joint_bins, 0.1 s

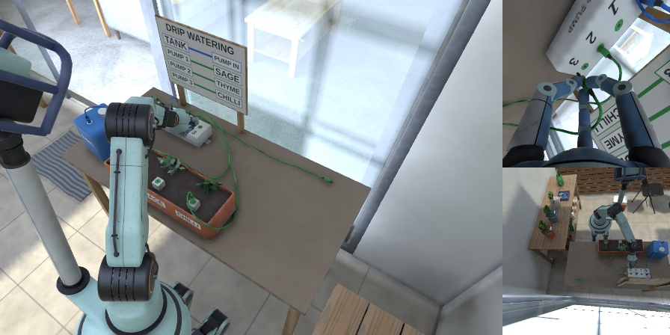R joints -36 30 96 -81 24 92, 571 333 904, 68 9 -73, 71 17 68, 10, tips 0 -15 147, 12 1 144, -12 2 145. Torso joints 192. Base. Camera -136 -432 1855, 53 35 -77, 55 -83 0

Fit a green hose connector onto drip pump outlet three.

129 131 123 132 127 123 0 128 128 128 128 128 128 128 128 128 128 128 128 128
